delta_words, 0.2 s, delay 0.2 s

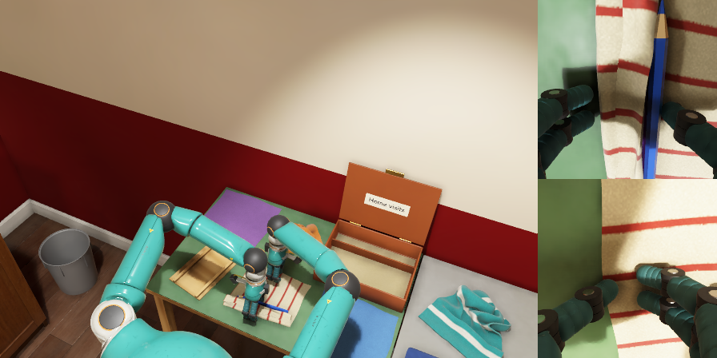R 35 1319 1002, 0 100 1, -43 1 -90, 14, tips 0 -16 146, 12 15 146, -12 15 147. L -33 1316 868, 1 100 0, 40 0 92, 54, tips 0 36 145, 12 -35 146, -12 -35 147. Base. Camera 1336, 0 66 75, 100 0 0

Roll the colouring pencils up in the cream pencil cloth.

R right 1 up 16 tipaway 0 open 1t500499500i500500500m500500500 L up 30 open 1t500500500i500500500m500500500
